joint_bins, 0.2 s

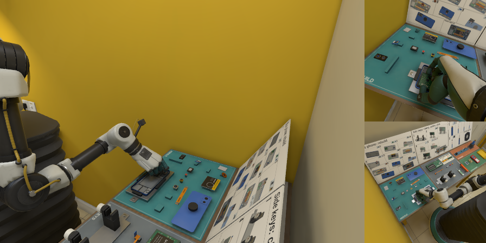R joints -14 12 113 -23 -77 99, 367 -368 22, 40 9 -91, 10 -99 -6, 20, tips 17 22 107, 17 70 108, 6 44 67, -10 42 60, -22 40 54. Torso joints 428. Base. Camera -161 -843 521, 77 52 -37, 56 -83 1

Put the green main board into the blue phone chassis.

128 127 128 127 128 128 43 128 128 128 128 128 128 128 128 128 128 128 128 128 128 128 128 128 128 128
